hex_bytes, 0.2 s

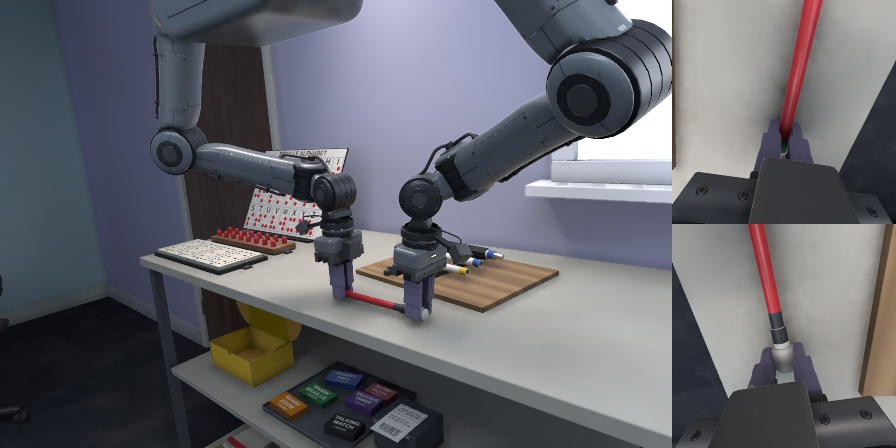R 120 336 788, -7 100 7, 70 0 71, 23. L -14 340 919, 0 100 0, -70 0 -71, 12. Base. Camera 358, -2 21 98, 100 8 0

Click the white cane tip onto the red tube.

8058027FD800800800FF1800800800800800800FF1800800800
